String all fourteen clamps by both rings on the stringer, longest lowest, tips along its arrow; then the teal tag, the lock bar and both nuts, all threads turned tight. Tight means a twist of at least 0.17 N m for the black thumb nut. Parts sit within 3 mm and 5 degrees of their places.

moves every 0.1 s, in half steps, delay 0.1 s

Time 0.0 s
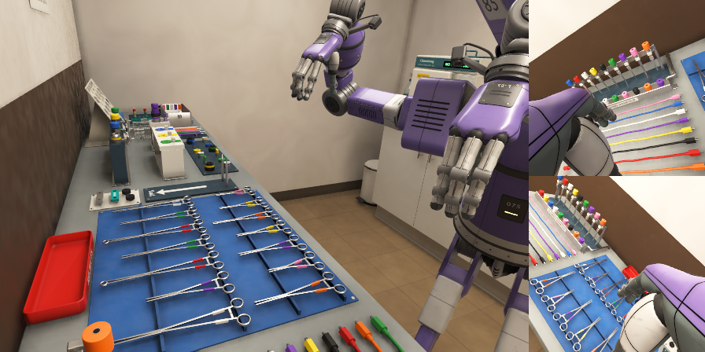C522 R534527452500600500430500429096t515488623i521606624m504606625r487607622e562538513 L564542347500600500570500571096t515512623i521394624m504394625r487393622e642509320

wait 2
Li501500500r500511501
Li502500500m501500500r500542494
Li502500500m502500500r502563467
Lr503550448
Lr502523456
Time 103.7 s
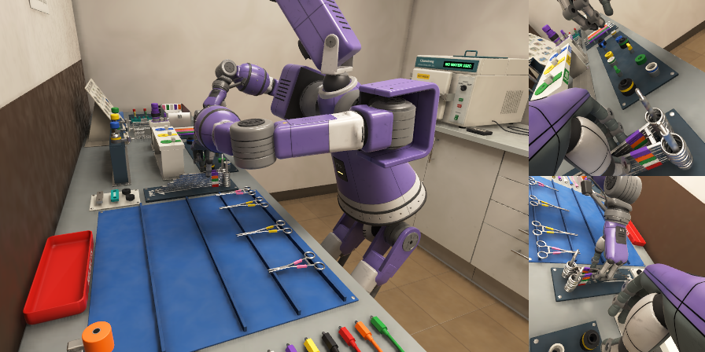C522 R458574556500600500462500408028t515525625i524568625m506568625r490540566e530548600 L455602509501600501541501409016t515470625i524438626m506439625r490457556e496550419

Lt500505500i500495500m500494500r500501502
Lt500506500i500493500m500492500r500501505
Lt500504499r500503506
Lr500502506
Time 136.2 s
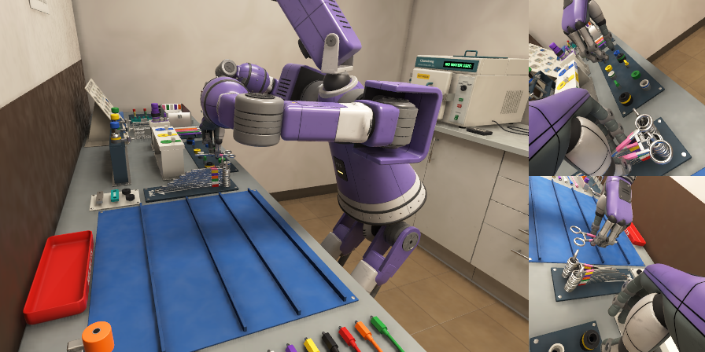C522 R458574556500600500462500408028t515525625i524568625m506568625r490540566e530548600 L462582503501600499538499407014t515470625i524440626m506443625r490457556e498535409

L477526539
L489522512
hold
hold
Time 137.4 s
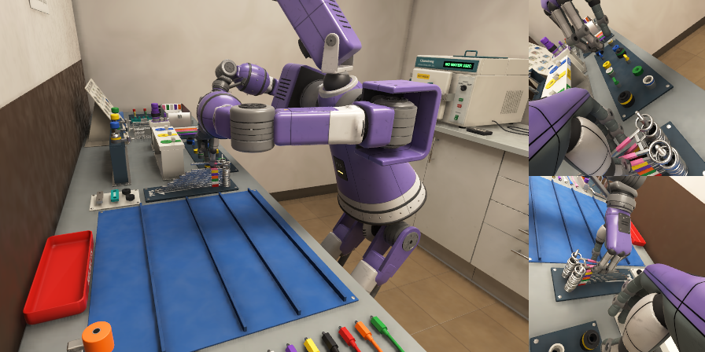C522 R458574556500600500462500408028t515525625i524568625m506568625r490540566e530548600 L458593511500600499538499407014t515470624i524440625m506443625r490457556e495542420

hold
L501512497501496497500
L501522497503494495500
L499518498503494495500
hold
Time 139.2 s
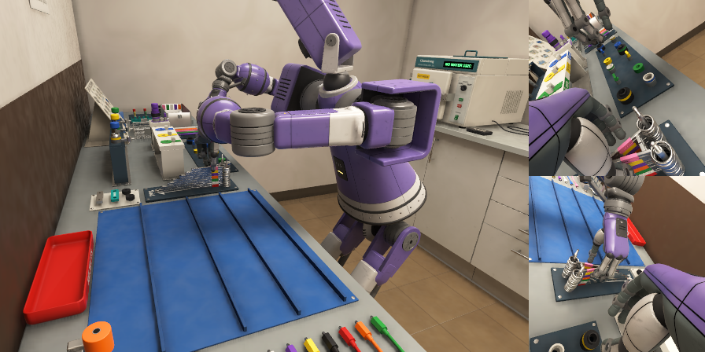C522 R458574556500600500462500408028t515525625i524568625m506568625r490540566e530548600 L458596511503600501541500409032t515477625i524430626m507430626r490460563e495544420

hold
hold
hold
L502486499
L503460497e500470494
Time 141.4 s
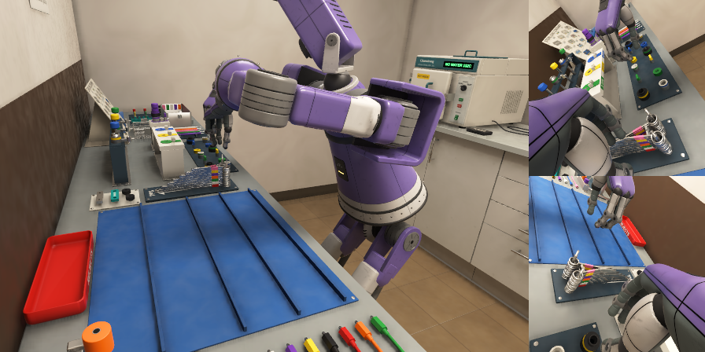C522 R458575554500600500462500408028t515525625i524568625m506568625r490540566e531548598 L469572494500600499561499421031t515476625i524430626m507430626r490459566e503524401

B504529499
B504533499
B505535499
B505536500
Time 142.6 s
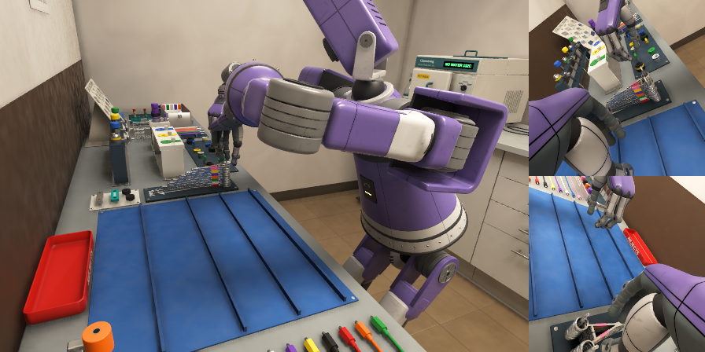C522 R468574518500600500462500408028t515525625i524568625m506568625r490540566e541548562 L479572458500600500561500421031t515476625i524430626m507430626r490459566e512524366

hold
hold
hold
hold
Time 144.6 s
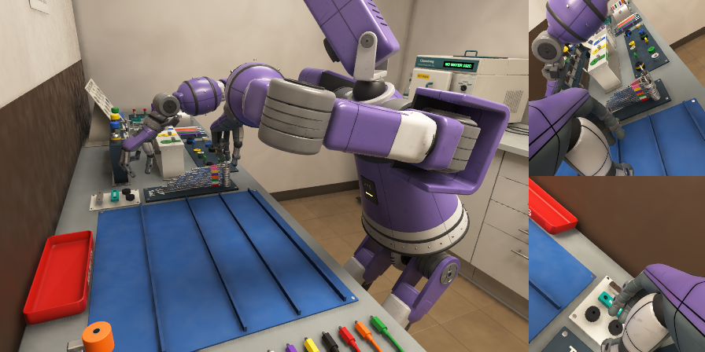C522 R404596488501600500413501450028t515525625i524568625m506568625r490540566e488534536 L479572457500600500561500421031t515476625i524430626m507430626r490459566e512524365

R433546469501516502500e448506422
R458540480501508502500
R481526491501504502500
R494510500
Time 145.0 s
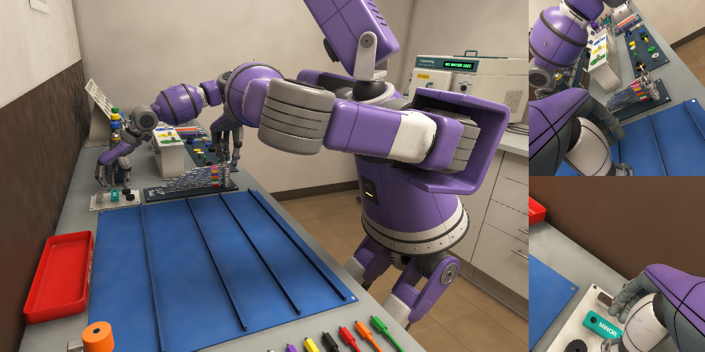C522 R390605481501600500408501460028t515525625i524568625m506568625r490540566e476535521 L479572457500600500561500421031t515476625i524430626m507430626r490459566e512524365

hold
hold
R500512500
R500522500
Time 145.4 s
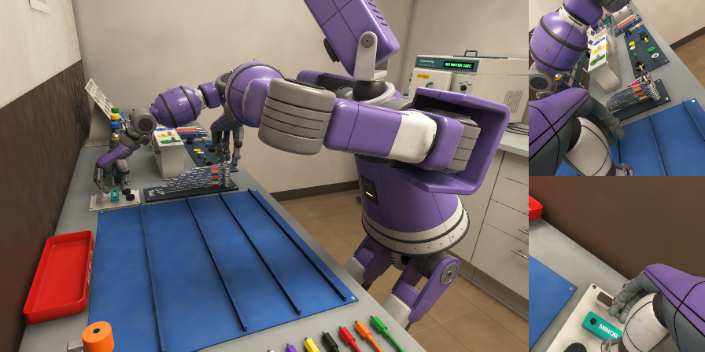C522 R389606481500600500408500461028t515525625i524568625m506568625r490540566e476536520 L479572457500600500561500421031t515476625i524430626m507430626r490459566e512524365

R500524500e498502492
R499520503e498500492
R498510501e498498494
hold
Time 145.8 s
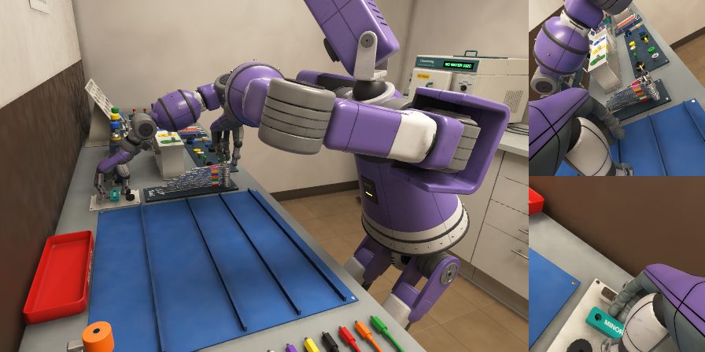C522 R389610481500600500408500461028t515525625i524568625m506568625r490540566e475537518 L479572457500600500561500421031t515476625i524430626m507430626r490459566e512524365

hold
R500502500500500500500m500501500
Rt500504500i500498500m500497500
Rt500506500i500496500m500495500
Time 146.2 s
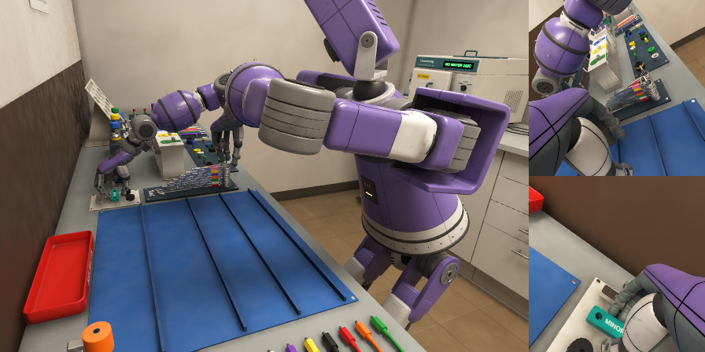C522 R389611481500600500408500461028t515525625i524568625m506568625r490540566e475537518 L479572457500600500561500421031t515476625i524430626m507430626r490459566e512524365

Rt500506500i500496500
Rt500505500i500495500m500495500
Rt500500499i500495500m501500500
Rt500504499i500499500m500498499
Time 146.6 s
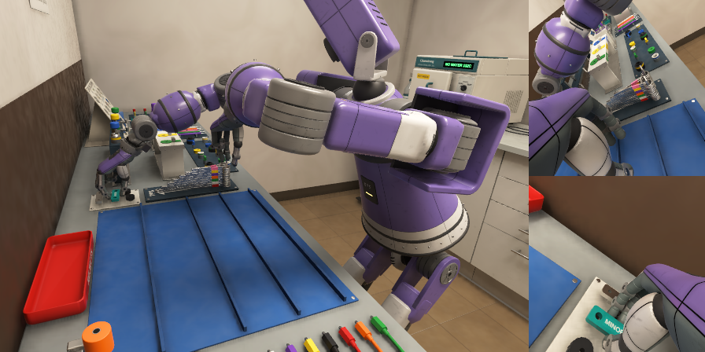C522 R389611481500600500408500461020t515530625i524565625m506564626r490540566e475537518 L479572457500600500561500421031t515476625i524430626m507430626r490459566e512524365

Rt501509497i499498499m500497498r500500498
Rt501513497i499498499m500495498r500500497
Rt501511497i499496498r500500497
Rr500500497
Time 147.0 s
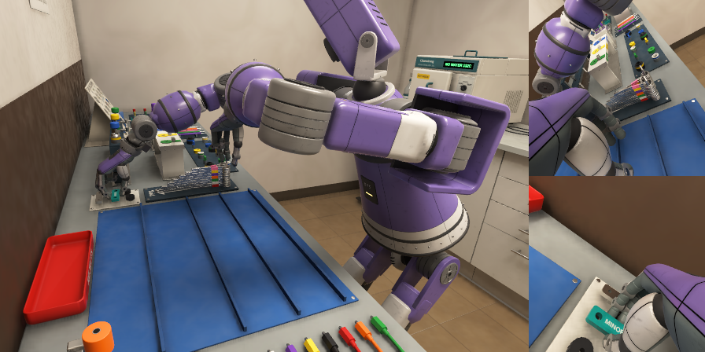C522 R389611481500600500408500461018t515531624i523564626m506563625r490540564e475537518 L479572457500600500561500421031t515476625i524430626m507430626r490459566e512524365

Rr500500497
Rm499495498r500500497
Rr500500497
R500496500t501511497i500495499m499494498r500501497
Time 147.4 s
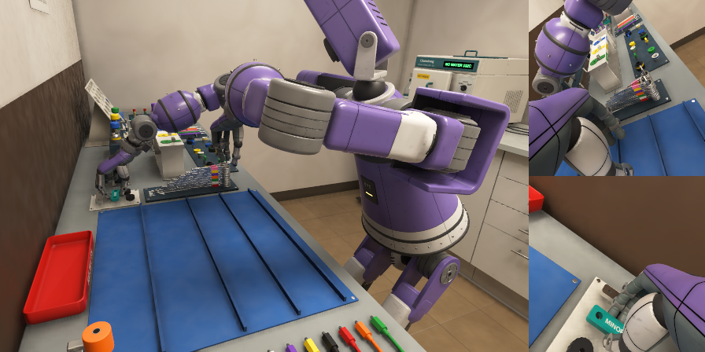C522 R389611481500600500408500461018t515531624i523564625m507563625r490540560e475537518 L479572457500600500561500421031t515476625i524430626m507430626r490459566e512524365

R504472501t502516495i499492498m500492497
R513448507r500501498
R539440517r500501498
R568450529t501516495m499492497
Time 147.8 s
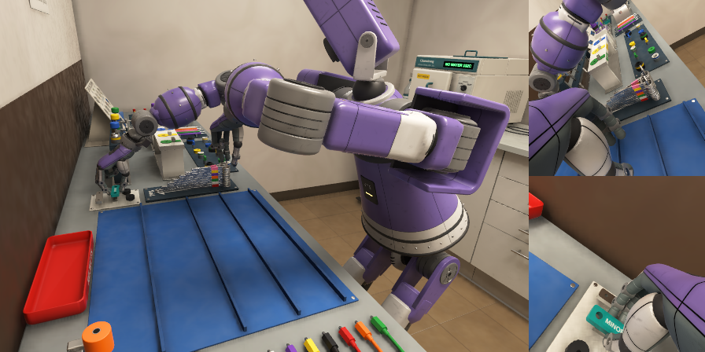C522 R390606481500600500408500461017t515531624i523564625m506563625r490541557e476534520 L479572457500600500561500421031t515476625i524430626m507430626r490459566e512524365

R585460536
R590466539
R596470539499498498500
R596470537
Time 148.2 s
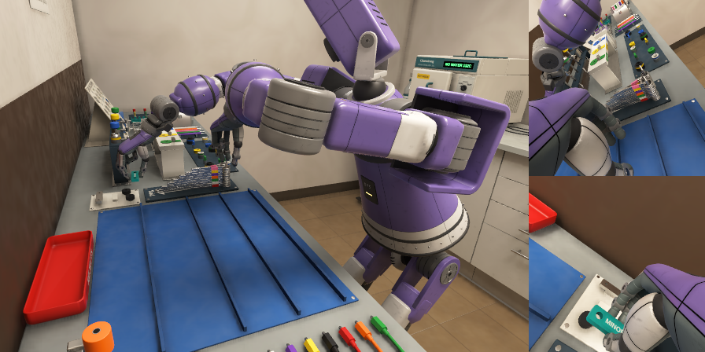C522 R406596488499600500408499461017t515531624i523564625m506563625r490542556e489529537 L479572457500600500561500421031t515476625i524430626m507430626r490459566e512524365

R596470539
R595470541
R592470540
R594470539501498497500e585578536
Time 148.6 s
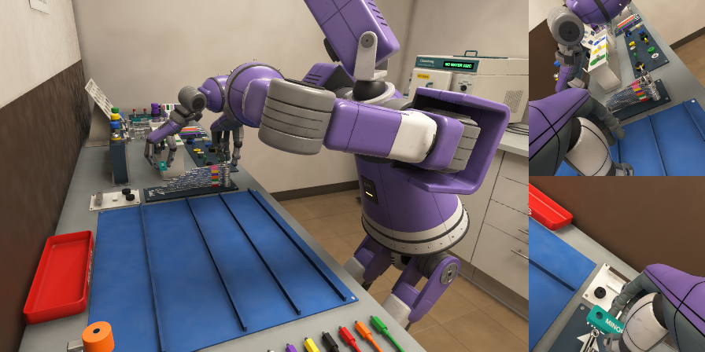C522 R425590496499600500408499461017t515531624i523564625m506563625r490542556e507538552 L479572457500600500561500421031t515476625i524430626m507430626r490459566e512524365

R594472539e581568525
R597472541
R595478541
R595482541
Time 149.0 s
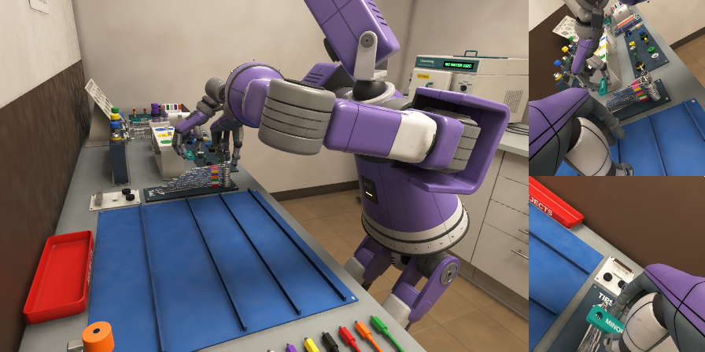C522 R445584504499600500408499460017t515531624i523564625m506563625r490542556e525554558 L479572457500600500561500421031t515476625i524430626m507430626r490459566e512524365

R597492543501498497500
R592502540e589550491
R568518531
R539528517
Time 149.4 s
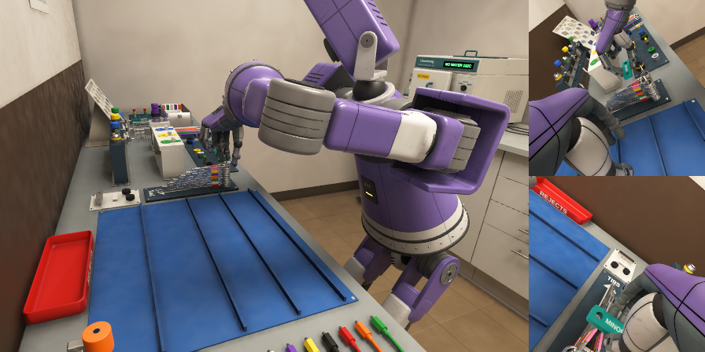C522 R464582512499600500408499460017t515531624i523564625m506563625r490542556e543567557 L479572457500600500561500421031t515476625i524430626m507430626r490459566e512524365

R517520507
R506508505
hold
hold
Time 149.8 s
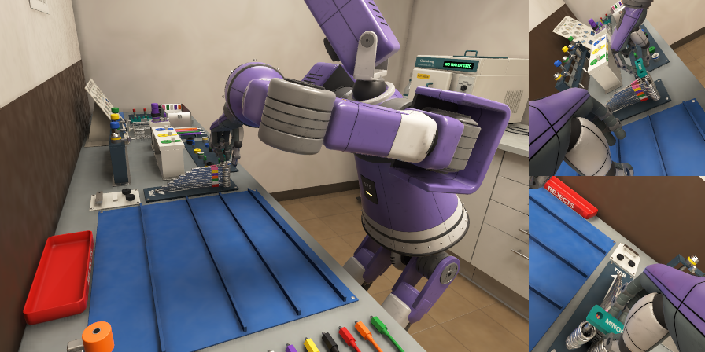C522 R470585514500600500409500459017t515531624i523564625m506563625r490542556e550571556 L479572457500600500561500421031t515476625i524430626m507430626r490459566e512524365

R500500500
hold
R499502498
R497506499500496500500
R497510499502496499500
R497512499
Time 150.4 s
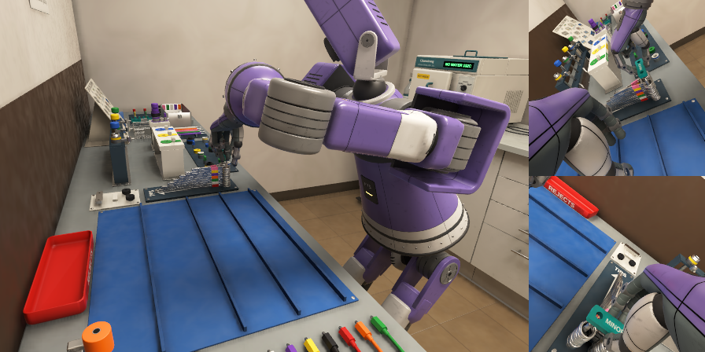C522 R470586514500600500409500459017t515531624i523564625m506563625r490542556e550571556 L479572457500600500561500421031t515476625i524430626m507430626r490459566e512524365

R500512500
R500512500
R500512500
R500512500
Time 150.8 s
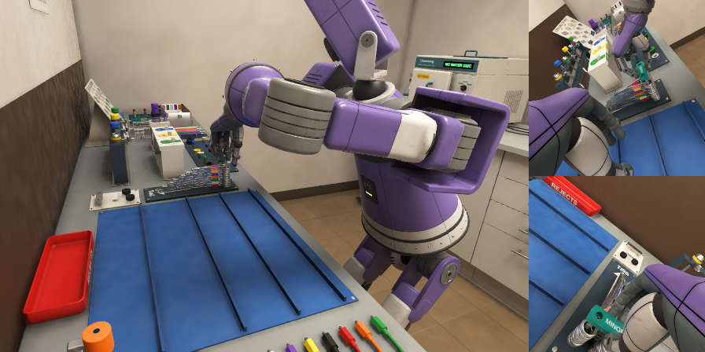C522 R469589514500600501409501458017t515531624i523564625m506563625r490542556e550571555 L479572457500600500561500421031t515476625i524430626m507430626r490459566e512524365

R500512500
R500512500
R500512500
R500512500
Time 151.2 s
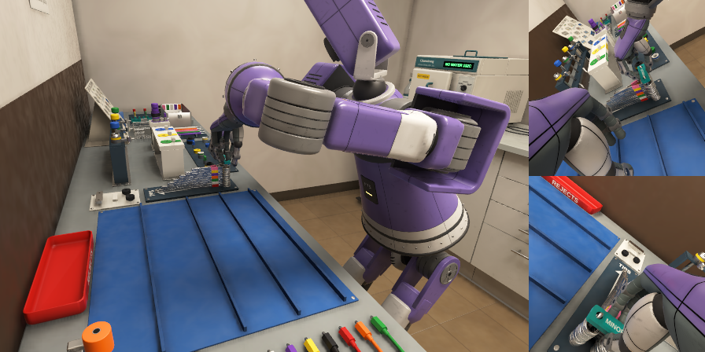C522 R469591514500600501409501458017t515531624i523564625m506563625r490542556e551572555 L479572457500600500561500421031t515476625i524430626m507430626r490459566e512524365

R500512500
R500512500
R500510500
hold
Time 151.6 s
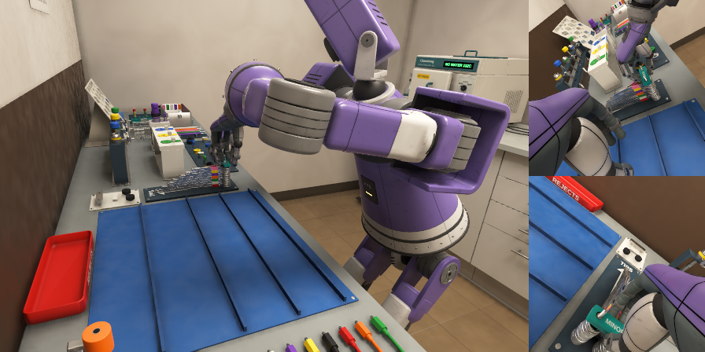C522 R469594514500600501409501458017t515531624i523564625m506563625r490542556e552573555 L479572457500600500561500421031t515476625i524430626m507430626r490459566e512524365

R500500500
hold
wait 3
Rt500516495r500501500
Rt500515496m500492497
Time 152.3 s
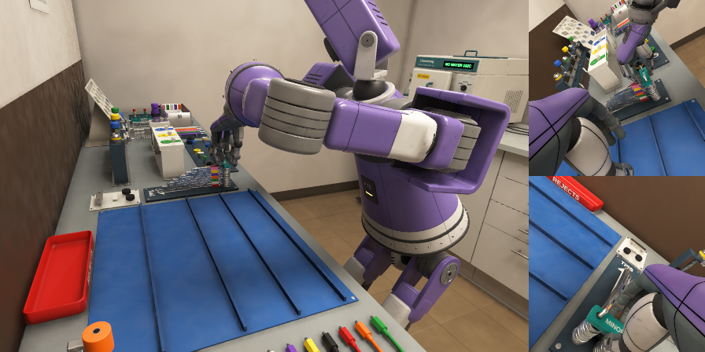C522 R469594514500600501409501458017t515531624i523564625m506563625r490542556e553573555 L479572457500600500561500421031t515476625i524430626m507430626r490459566e512524365

Rt500507498i500497499m500496498
R501498502t501500500i500501500m499500500r500499500
Rt501499500m500501500
R500498500t501499500i500502500m500502500
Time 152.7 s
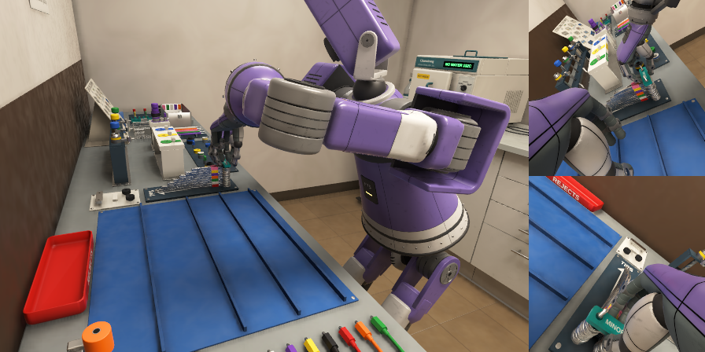C522 R469594515500600501409501458019t515530624i523565625m505564625r490542556e553573555 L479572457500600500561500421031t515476625i524430626m507430626r490459566e512524365

R500482500t500498500i500502500m500502500
R500454500t500497500i500503500m500503500
R483446493t500497500m500503500r500500501
R456458480t500497500i500501500r500499505
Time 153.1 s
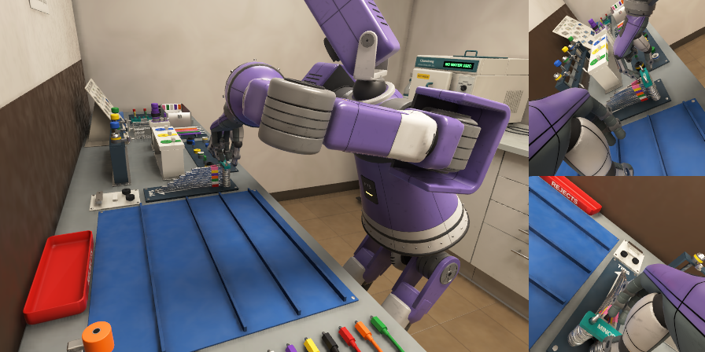C522 R469588514500600501409501458025t515527624i523568625m505567625r490542556e551572555 L479572457500600500561500421031t515476625i524430626m507430626r490459566e512524365

R430482470m501501500r500498506
R411504463m501501500r500498506
R404516463r500500505
R402520462499502503500i500501500r500500504
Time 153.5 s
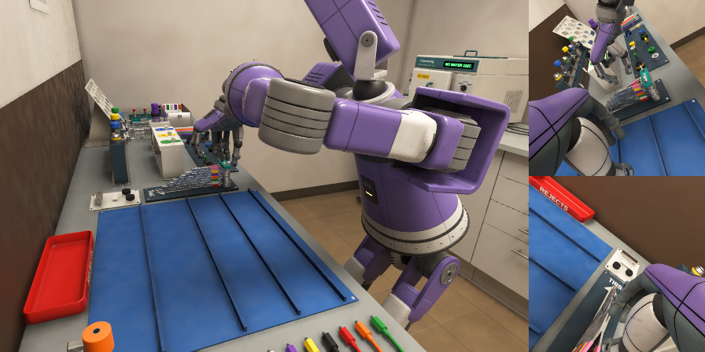C522 R454585508501600501409502458028t515525624i523568625m506569625r490540563e535563558 L479572457500600500561500421031t515476625i524430626m507430626r490459566e512524365

R401522460
R401522458
R403522459
R401520460499502503500
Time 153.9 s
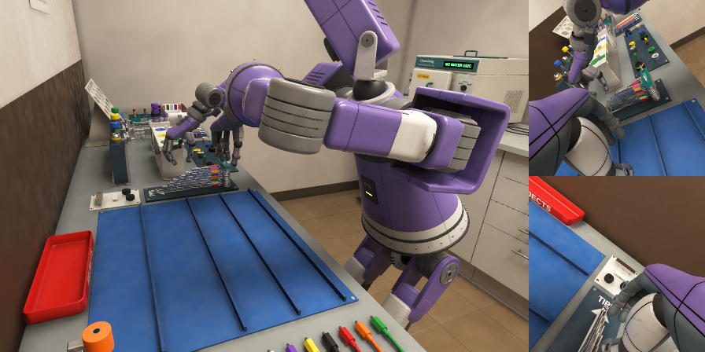C522 R433589500501600501409501458029t515525624i523569625m506569625r490540566e517548556 L479572457500600500561500421031t515476625i524430626m507430626r490459566e512524365

R404522461e409416445
R401522460e409434432
R401522460
R403522459499502503500
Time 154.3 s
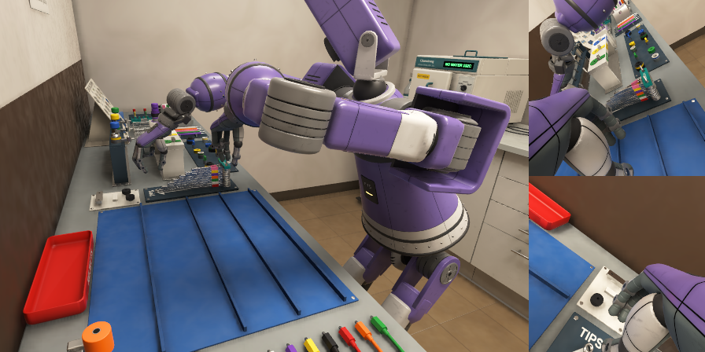C522 R413593491501600501409501459029t515525624i523569625m506569625r490540566e497530545 L479572457500600500561500421031t515476625i524430626m507430626r490459566e512524365

R402522462
R402522462
R402526462501502502500
R404532461
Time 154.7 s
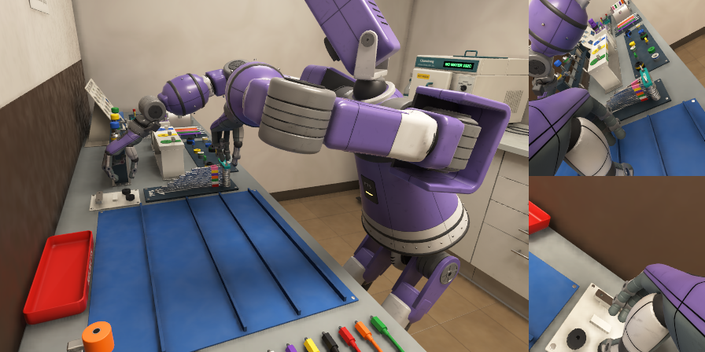C522 R393598483501600500408501460029t515525624i523569625m506569625r490540566e481527526 L479572457500600500561500421031t515476625i524430626m507430626r490459566e512524365

R423538470
R450542480
R474532491
R489516499
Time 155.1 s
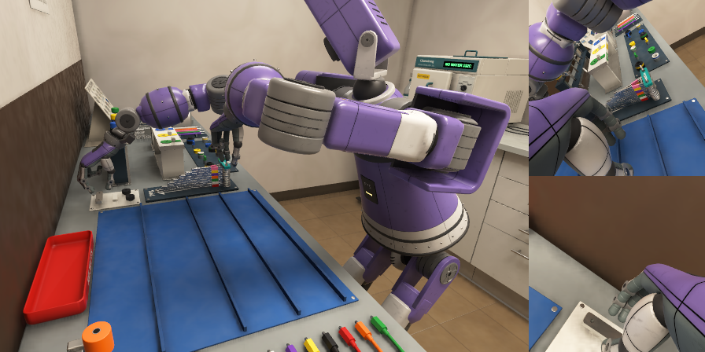C522 R379605477501600500408501461029t515525624i523569625m506569625r490540566e470538506 L479572457500600500561500421031t515476625i524430626m507430626r490459566e512524365

hold
hold
R500504500
R500512500498502501500
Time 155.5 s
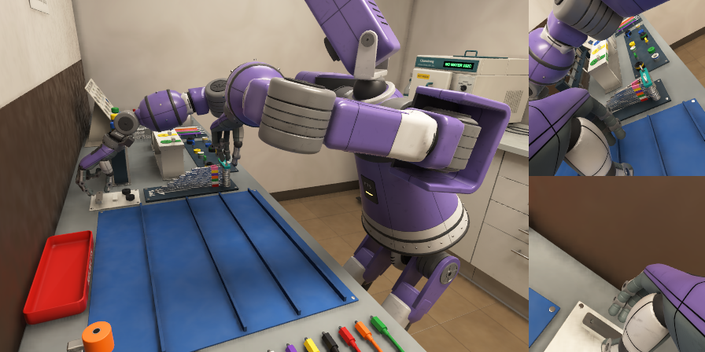C522 R378606477500600500408500461029t515525624i523569625m506569625r490540566e470540504 L479572457500600500561500421031t515476625i524430626m507430626r490459566e512524365

R500520500
R500524500500502500500
R499520498
hold
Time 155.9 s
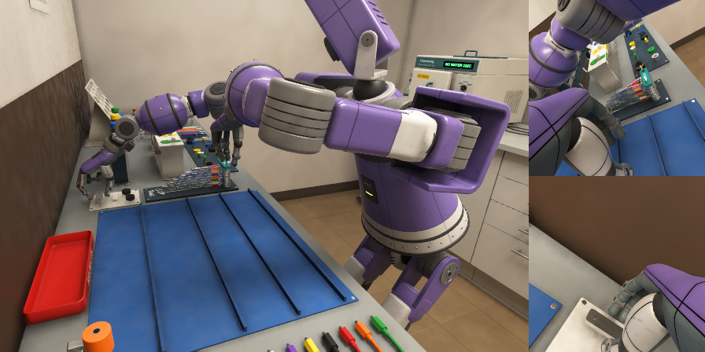C522 R378610477500600500408500462029t515525624i523569625m506569625r490540566e470542504 L479572457500600500561500421031t515476625i524430626m507430626r490459566e512524365

R500504500
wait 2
Rt500505500i500496500m500495500
hold
Rt500505500i500496500m500495500
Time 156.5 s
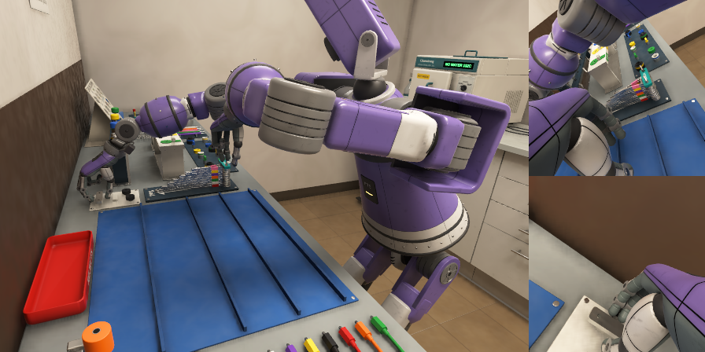C522 R378611477500600500408500462027t515526624i523568625m506568625r490540566e470543503 L479572457500600500561500421031t515476625i524430626m507430626r490459566e512524365

Rt500504500i500496500m500495500
Rt500504500i500496500m500495500
Rt500504500i500496500m500495500
Rt500499500i500496500m500500499
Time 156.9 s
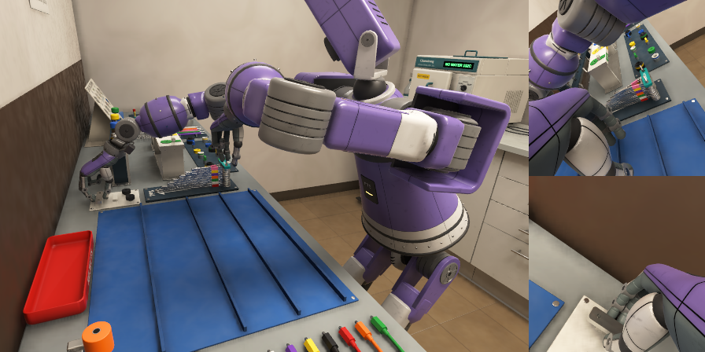C522 R378611477500600500408500462016t515531625i523563625m506562626r490540566e470543503 L479572457500600500561500421031t515476625i524430626m507430626r490459566e512524365

Rt500504499i500499500m500498499
Rt501509497i500499499m500496498r500501498
Rt501513496i499498498m499495498r500500497
Rt501511497i499497499r500500497
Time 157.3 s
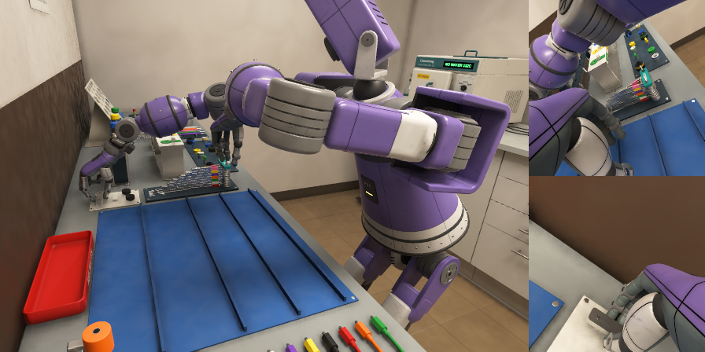C522 R378611477500600500408500462015t515531624i524562625m507561625r490540565e470543503 L479572457500600500561500421031t515476625i524430626m507430626r490459566e512524365

Ri499495499m499494498r500500497
Rm500494498r500500497
Rr500500497
hold
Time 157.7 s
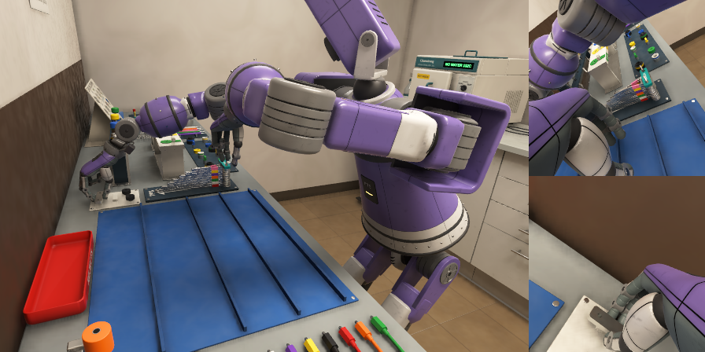C522 R378611477500600500408500462014t515533624i523562625m506561625r490540561e470543503 L479572457500600500561500421031t515476625i524430626m507430626r490459566e512524365

R503484501t501515496i499494498m500493497r500501497
R505458503t501517495i499493498m500492497
R523442512i499492497m499491496r500501498
R553446523t501517494r500501498
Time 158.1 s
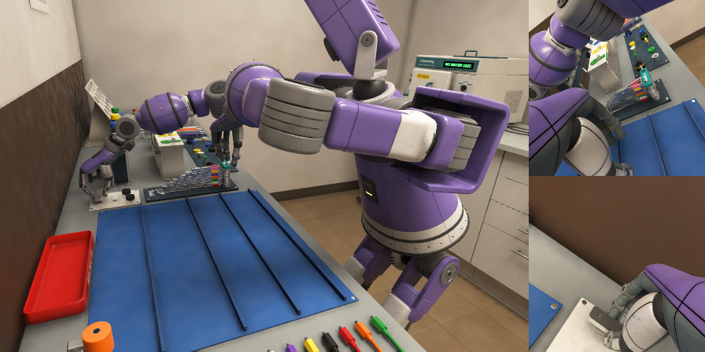C522 R379608477500600500408500462013t515533624i523562625m507561625r490541558e470540505 L479572457500600500561500421031t515476625i524430626m507430626r490459566e512524365

R580456535500498500500r500501499
R592468538
R594472539
R596474539499498498500e572490595
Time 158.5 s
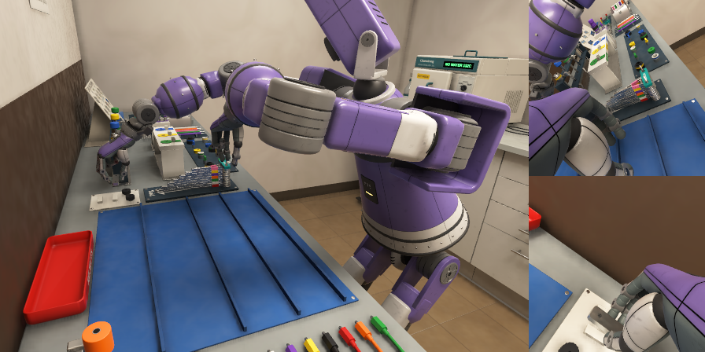C522 R393598483499600500408499461013t515533624i523562625m506561625r490542556e479527524 L479572458500600500561500421031t515476625i524430626m507430626r490459566e512524365

R594474537e577514591
R596474539499498498500
R594474537
R596474539499498498500
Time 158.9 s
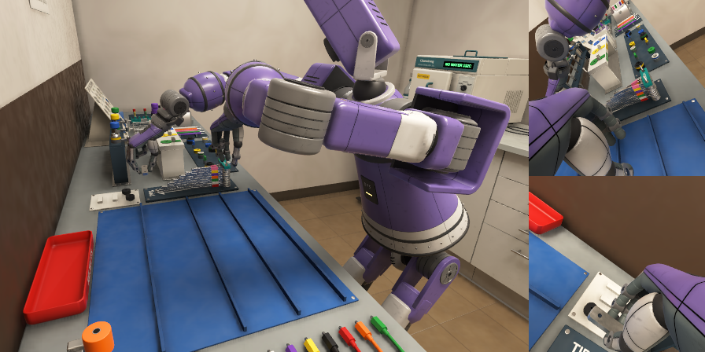C522 R412593491499600500408499460013t515533624i523562625m506561625r490542556e495528543 L479572457500600500561500421031t515476625i524430626m507430626r490459566e512524365

R594474539502496499500
R595472541
R593474542501498497500e584596528
R591474542e581584516
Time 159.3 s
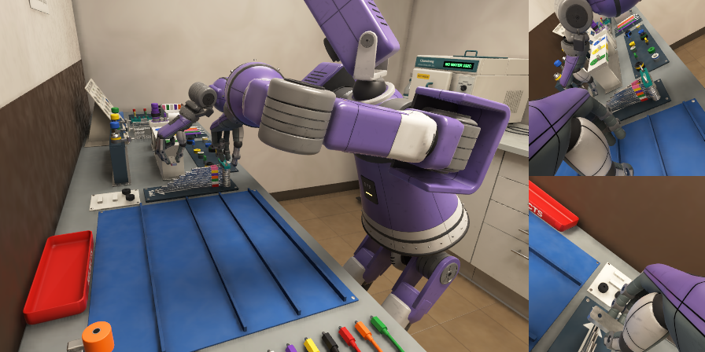C522 R432587499498600500409498459013t515533624i523562625m506561625r490542556e514546555 L479572457500600500561500421031t515476625i524430626m507430626r490459566e512524365

R594478544501498497500e580574508
R595484541
R597492543501498497500
R595498543
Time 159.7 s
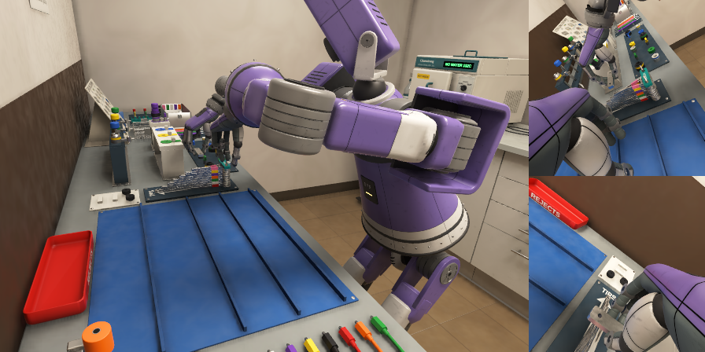C522 R452582507498600499409498458013t515533624i523562625m506561625r490542556e531563557 L479572457500600500561500421031t515476625i524430626m507430626r490459566e512524365

R581510537
R554524525
R525524513
R508514506t500516495r500501499
